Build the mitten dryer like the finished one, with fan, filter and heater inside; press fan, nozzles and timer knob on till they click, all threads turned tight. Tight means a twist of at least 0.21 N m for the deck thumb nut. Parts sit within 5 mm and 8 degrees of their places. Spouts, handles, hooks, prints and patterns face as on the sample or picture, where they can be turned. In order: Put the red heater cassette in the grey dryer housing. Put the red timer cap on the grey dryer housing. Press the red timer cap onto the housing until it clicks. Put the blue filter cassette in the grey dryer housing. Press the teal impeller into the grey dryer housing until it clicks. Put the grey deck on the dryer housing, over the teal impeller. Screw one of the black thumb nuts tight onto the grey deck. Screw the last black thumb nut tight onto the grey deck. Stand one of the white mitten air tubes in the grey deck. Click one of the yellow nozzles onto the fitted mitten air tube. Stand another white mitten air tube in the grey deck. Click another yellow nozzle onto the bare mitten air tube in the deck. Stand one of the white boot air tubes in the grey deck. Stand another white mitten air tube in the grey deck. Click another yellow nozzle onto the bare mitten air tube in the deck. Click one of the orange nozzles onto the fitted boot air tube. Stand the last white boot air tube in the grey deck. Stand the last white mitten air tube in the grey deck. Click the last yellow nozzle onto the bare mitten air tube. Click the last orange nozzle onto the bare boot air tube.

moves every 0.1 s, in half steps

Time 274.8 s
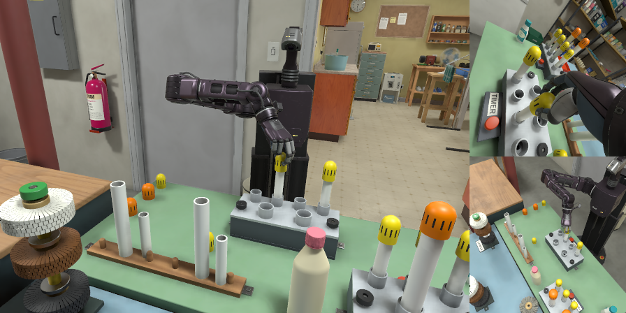C521 R538578462505600497555495417025t514520604i523556605m506560606r491536547l481535542e459538506

R502524500
R500528498
R499532496t505541479i495479491m502476488
R499534496
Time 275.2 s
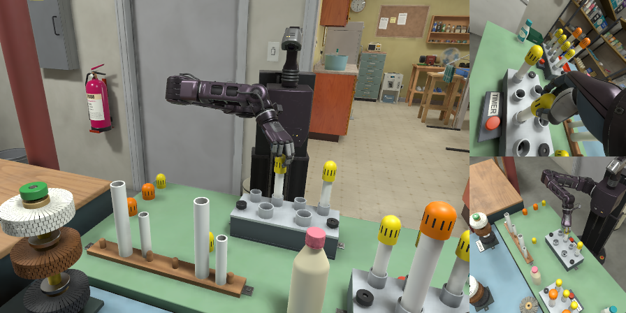C521 R539580463506600497556494417025t514520604i523555605m505559606r491536547l481535542e459539506

R499532496
R499534496
hold
hold
R499518496t504538483i494481493m497477491
